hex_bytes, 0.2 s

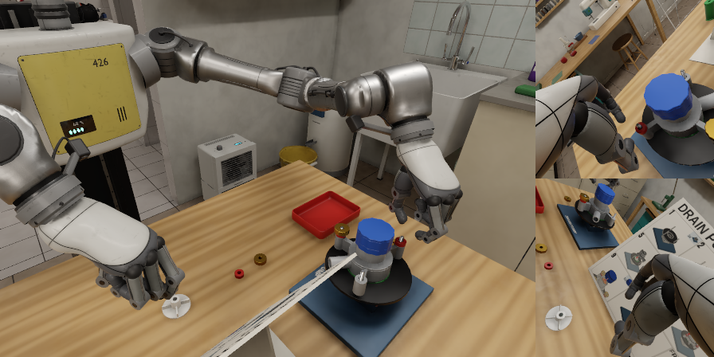R -163 345 270, 0 100 0, 97 0 -26, 22, tips 15 24 122, 17 77 123, 7 47 80, -11 44 71. L 241 351 401, 0 100 0, -36 0 93, 14, tips 16 -29 122, 18 -72 123, 7 -47 80, -11 -43 71. Base. Camera 477, 0 53 85, 100 0 0

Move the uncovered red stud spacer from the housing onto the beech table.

8017FB7FD800800800C958008008008008008008008008008008008008A37E27DE800800800DDF80780E80E8017FA80D80080080D800800800800800800
